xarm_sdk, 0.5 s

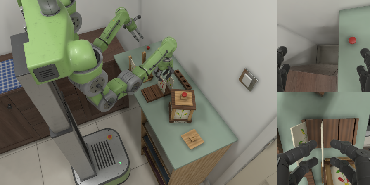R 534 6 142, -6 0 -100, -100 -2 6, 22, tips 18 -19 146, 18 20 147, -18 19 146, -18 -19 147. L 546 467 162, 48 31 -82, 5 -95 -32, 126, tips 18 74 147, 18 -74 147, -18 -74 147, -18 74 147. Base. Camera 45 -779 1188, 23 56 -80, 92 -39 -1
right.set_servo_cartesian([534.1, 6.2, 142.5, 176.5, 0.3, -88.9])
right.set_gripper_position(152)
right.move_thumb(18.4, -18.9, 146.3)
right.move_index(18.4, 19.6, 146.9)
right.move_middle(-18.4, 19.0, 146.4)
right.move_ring(-18.4, -18.8, 146.6)
left.set_servo_cartesian([546.0, 466.7, 162.5, -158.5, -28.0, -7.5])
left.set_gripper_position(850)
left.move_thumb(18.4, 74.0, 146.6)
left.move_index(18.4, -74.1, 146.5)
left.move_middle(-18.4, -74.1, 146.5)
left.move_ring(-18.4, 74.1, 146.5)
base.move(0.0, 0.0, 0.0)

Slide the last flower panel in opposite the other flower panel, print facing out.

right.set_servo_cartesian([534.9, 5.8, 115.0, 176.8, 0.3, -89.0])
right.set_gripper_position(153)
right.move_thumb(18.4, -19.0, 146.3)
right.move_index(18.4, 19.9, 146.3)
right.move_middle(-18.4, 19.6, 146.1)
right.move_ring(-18.4, -18.7, 146.6)
left.set_servo_cartesian([545.9, 467.0, 162.4, -158.6, -27.9, -7.4])
base.move(0.1, 0.1, 0.0)
